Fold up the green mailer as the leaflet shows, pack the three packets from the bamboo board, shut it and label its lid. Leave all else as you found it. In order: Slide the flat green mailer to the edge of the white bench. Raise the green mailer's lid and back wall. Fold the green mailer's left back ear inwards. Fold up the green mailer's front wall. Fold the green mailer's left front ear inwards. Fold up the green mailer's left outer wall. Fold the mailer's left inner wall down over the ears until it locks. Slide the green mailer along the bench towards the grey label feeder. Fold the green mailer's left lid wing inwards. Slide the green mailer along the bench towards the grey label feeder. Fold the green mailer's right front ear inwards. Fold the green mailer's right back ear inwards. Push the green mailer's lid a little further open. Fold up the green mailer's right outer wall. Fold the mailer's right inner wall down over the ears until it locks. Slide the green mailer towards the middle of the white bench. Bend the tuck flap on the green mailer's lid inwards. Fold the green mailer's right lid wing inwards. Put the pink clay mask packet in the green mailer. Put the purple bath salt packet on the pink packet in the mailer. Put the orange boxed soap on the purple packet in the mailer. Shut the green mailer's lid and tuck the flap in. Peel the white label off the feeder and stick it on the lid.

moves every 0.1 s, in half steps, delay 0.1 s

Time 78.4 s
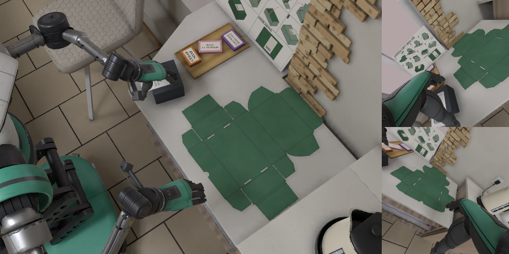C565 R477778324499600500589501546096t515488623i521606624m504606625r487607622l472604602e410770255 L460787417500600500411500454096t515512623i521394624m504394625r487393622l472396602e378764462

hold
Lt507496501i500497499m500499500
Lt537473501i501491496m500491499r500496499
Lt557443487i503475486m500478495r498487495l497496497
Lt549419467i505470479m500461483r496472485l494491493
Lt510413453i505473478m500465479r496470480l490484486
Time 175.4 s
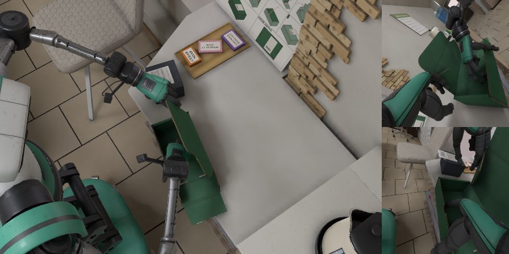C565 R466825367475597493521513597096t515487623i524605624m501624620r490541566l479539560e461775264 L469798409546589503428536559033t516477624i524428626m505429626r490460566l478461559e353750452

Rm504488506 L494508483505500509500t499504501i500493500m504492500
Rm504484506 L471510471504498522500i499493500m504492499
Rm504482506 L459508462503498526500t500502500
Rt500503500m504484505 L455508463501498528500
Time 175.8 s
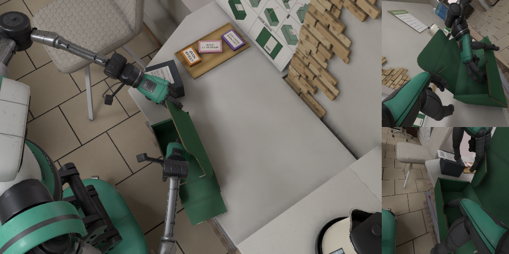C565 R466824367475597493521512597096t516488623i524605624m503618622r490541566l479539560e461775264 L467799407542591504425532557041t515480625i525425626m506422626r490460566l478461559e353750452

R487514493481510494500t499504501m503488504 L457508473499498524500t500507499i499490499m504492499
R481496492480528480500t498509503i500496501m501492502 L460508484498498520500t500510499i498485498m505488499
R481458494484530482500t498506502i500494501m498495500 L461508492496496519500t500509500i497486498m506491499
R490416497491522491500t500505502i500495502m498503499 L463504494496494519500m504497500
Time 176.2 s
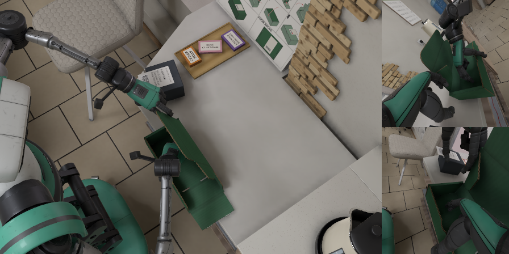C565 R464824366482598490531516594096t515492624i524605624m509600627r490541566l479539560e461775264 L457799402528596504419522555057t515486624i524416625m507412624r490460566l478461559e349749452

R496410478505498489500t500508501i500495501m499501499r500500498l500500498 L469500495496492519500i500502501m499502501
R498434446518474480500t500499499i500499500m500500499r500499500l500500499 L479502494496492519500t500503500
R502466415522458481500t500497499 L493504489498496518500t500505500i501502501m498501501e524494499
R508488398519450490500r500500501l500500501 L506508481500502520500m498500500e542496499
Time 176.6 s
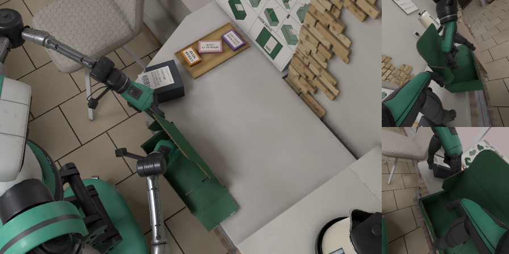C565 R463808361493600494533508594085t515500626i524598626m507600625r490540565l479539559e462769257 L450800401515599501414513550066t515492624i523411625m509411625r490460566l478461559e348748452

R516502397516450496500 L515512476500504518500
R519508405514452500500 L517514476502504514500
R522520415514456500500 L517512476501502512500
R524550425516460502500 L517514472501502510500
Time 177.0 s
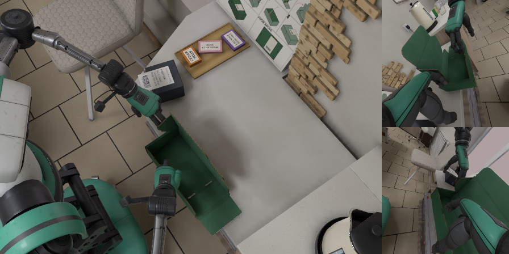C565 R465807340499600506497494600090t515494625i524599625m507600625r490540566l479539560e454746233 L452802397503600502414502551069t515496624i524411625m507411625r490460566l478461559e357748452

R521566437514466502500 L517514472501502508500
R514546464508480501500 L512508483
R505516487
hold
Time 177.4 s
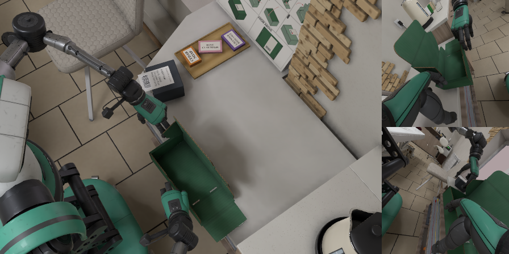C565 R469817328495599515474484595090t515494625i524599625m507600625r490540566l479539560e451740229 L455805392497600502415496552070t515496624i524411625m507411625r490460566l478461559e365750450

hold
hold
hold
hold
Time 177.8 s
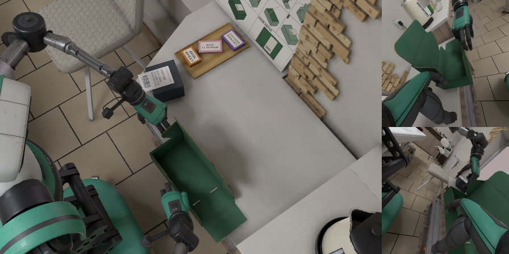C565 R469817328495599515473485595090t515494625i524599625m507600625r490540566l479539560e451740229 L455805392497600502415497552070t515496624i524411625m507411625r490460566l478461559e365750450

R500498500
hold
hold
L498500498502502498500i500502500m500501500
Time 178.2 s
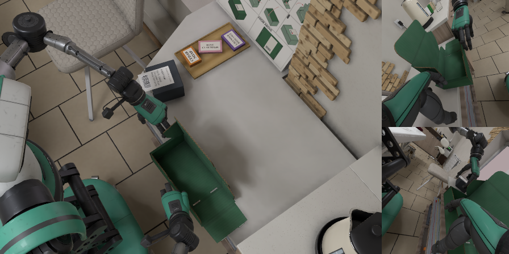C565 R469817328495599515473485595090t515494625i524599625m507600625r490540566l479539560e451740229 L455805392497600502415497552070t515496624i524411625m507411625r490460566l478461559e365750450

L484498480506508481500t500494500i500507500m500506500
L469498459510514463500t500488500i500513500m500512500
L468500449513518452500i500513500m500512500
L478502450512520450500t500489500i500512500m500512500
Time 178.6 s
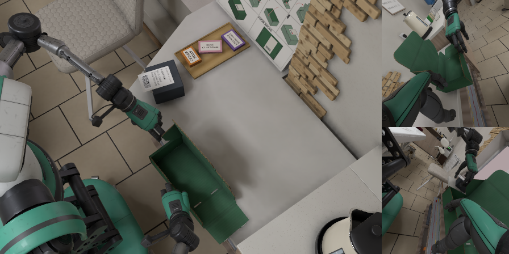C565 R469817328495599515473485595090t515494625i524599625m507600625r490540566l479539560e451740229 L452804386516598507419509558053t515488625i524421625m507420625r490460566l478461559e360751451

L499504458506522463500t500490500i500504500m500505500
L516508466499524478500i500504500m500505500
L525516473495526489500t500497500m500503500
L526522479493524493500i500501500m500501500e530490499
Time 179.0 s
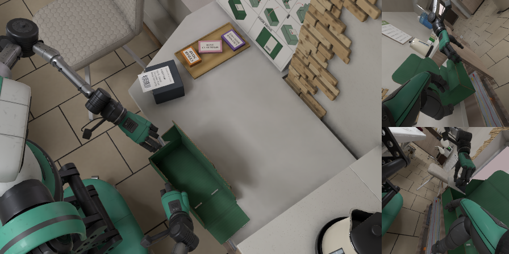C565 R469817328495599515473485595090t515494625i524599625m507600625r490540566l479539560e451740229 L453805377540592505434525571033t515477625i524429625m507428625r490460566l478461559e356756450

L521528490496518496500t501492498i500504499m500504499r500500498l501500499e524490499
L512532497498510498500t500499500i500501500m500501500r501500500l501500500e514500496
L504534500498504498500t501492498i500503499m500504499r500500499
L500534500t500501501i500500501m500501501r500500501l500500501
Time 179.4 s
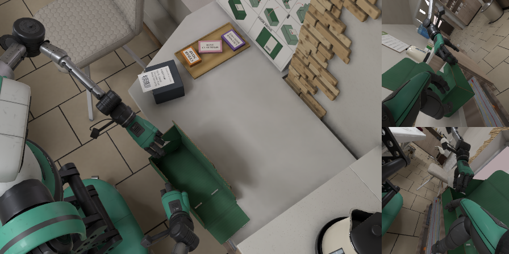C565 R469817328495599515473485595090t515494625i524599625m507600625r490540566l479539560e451740229 L457812375542591498443529577027t515474624i524432625m507431625r490460565l479461559e361755449

L500534500t500497500i500501500m500501500
L500532500t500492498i499504500m500504499r500500497l500500498
L500520500t501483495i499509498m499509497r500500497
Lt502482494i499509498m499509497r500500497l501500497
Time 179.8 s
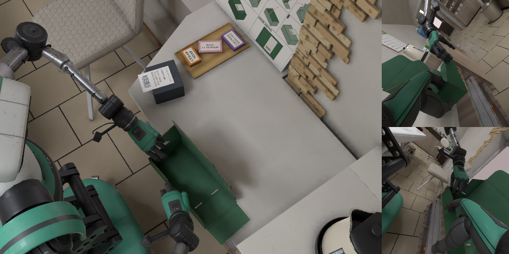C565 R469817328495599515473485595090t515494625i524599625m507600625r490540566l479539560e451740229 L457819375543590497444529577017t515467623i523435625m506435624r490460564l479461558e361758448

Li499507498m500507498r500500497l501499497
L500498502t501491497i499505499m500507498
L497498510t501491497i500506499r500500497l500500498
L491498525500502500500t501490497m499507498r500500497l500500498
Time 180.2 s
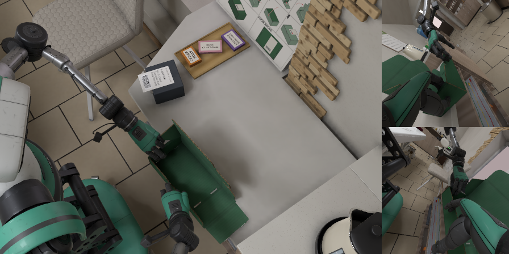C565 R469817328495599515473485595090t515494625i524599625m507600625r490540566l479539560e451740229 L457819375543590497444529577006t516460621i522440624m506439624r490460561l479460555e361759448

L484498538t501488496i500506498m500508497l500500498
L481498548500504500500i499507498r500499498l500499498
L480500555m500509497r500499498l500499498
L480498557500504500500t501487496
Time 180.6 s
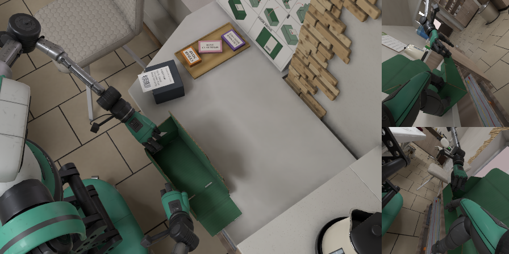C565 R469817328495599515473485595090t515494625i524599625m507600625r490540566l479539560e451740229 L454819384543590496446529579005t516460622i523440624m507439624r490459558l479460552e358751451

L483498548i499507498m499510497r499499499l500499499e503432512
L490498539e485476506
L491502527t502485494i499508497m499511495r499499499
L489500527
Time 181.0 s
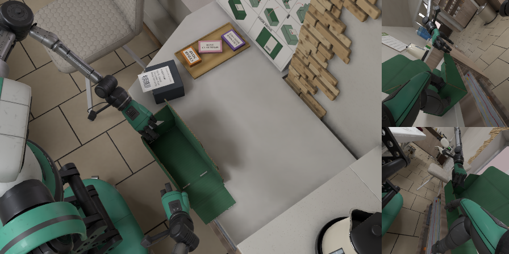C565 R469817328495599515473485595090t515494625i524599625m507600625r490540566l479539560e451740229 L451819393543590496447529580005t516460623i523441625m506440625r490459557l478459551e356740453

L486500534500502502500
L485500544500504500500r500498499
L485500544
L486500536500502500500
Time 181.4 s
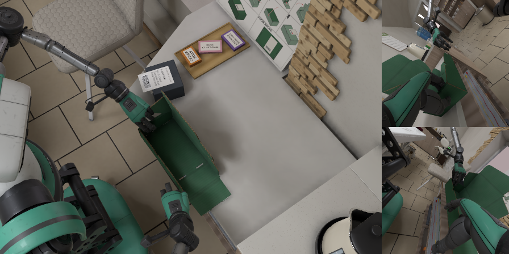C565 R469817328495599515473485595090t515494625i524599625m507600625r490540566l479539560e451740229 L448819402542590495448529580005t516460622i524441624m506440625r490457556l478458551e347746453

L491500523500502500500
hold
hold
L500498500t502486495i499507498m499510496
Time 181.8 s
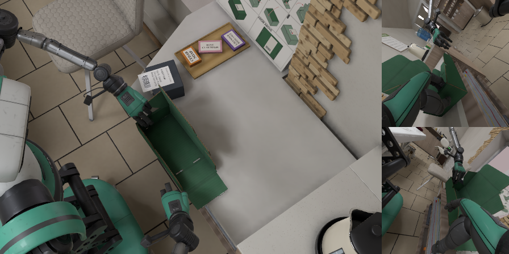C565 R469817328495599515473485595090t515494625i524599625m507600625r490540566l479539560e451740229 L446819406542590495449529581005t516460622i524441624m506440625r490457556l478458551e342747452

L500496500t501494498i499503499m500504498
Lt500501500i500499500m501500500
R504502502500498500500 L500494498m500499500
R521518506500486500500 L491478495t500502500i500499500m500499500
R535532510500476500500 L485460490500498502500t500499500i500501500m499500500
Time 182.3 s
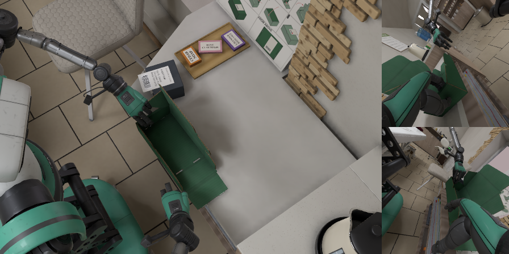C565 R470817328495599515473485595090t515494625i524599625m507600625r490540566l479539560e451740229 L446818406542590495449529581008t516462623i524439625m507439625r490457556l478458551e342747452

R525526509500480500500 L486458485507494505500t500501500i500499500m500499500
R508510503 L490464479513490507500t500509501i500492500m500493500r500501502l500501502e505450507
L491466477517486508500t499520501i500484500m500487500r500504504l501503503
L502474468517482512500t499522501i500481500m500483500r500501505l501502505
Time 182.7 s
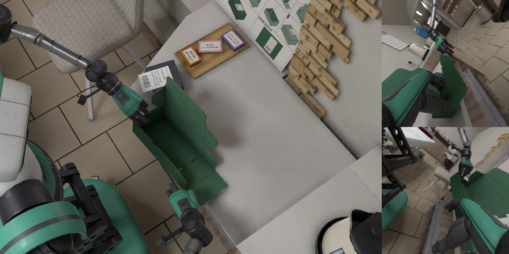C565 R474822330493599514461484591090t515494625i524599625m507600625r490540566l479539560e453750233 L443810403540592501445523580013t516465623i524437625m506436625r490457556l478459551e340740453

L521486455518478516500t499521500i500481500m500482500r500501503e559512501
L543492451514476517500t500516500i500486500m500485500r500499504
L555494451510476515500i500493500r500499503l500500502
L556508463504480514500r500499503
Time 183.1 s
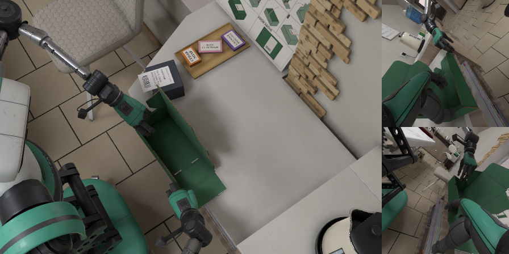C565 R474822330493599514461484591090t515494625i524599625m507600625r490540566l479539560e453750233 L446807395529594517432507573061t515490624i524413625m506415625r490459561l479461556e352739453

L552530482495484513500t500502500r500500502l500500502
L542550497491488511500
L531558505491492509500r500501501l500500502
L517558504493494505500r500501501
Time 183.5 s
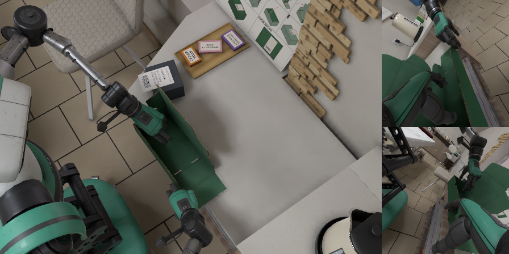C565 R474822330493599514461484591090t515494625i524599625m507600625r490540566l479539560e453750233 L457813390516597519423501564070t515496624i524411625m506411625r490458564l478461558e369744450

L506552503
L500548502500500500500r500501501l501500500
L498546500
L498534498
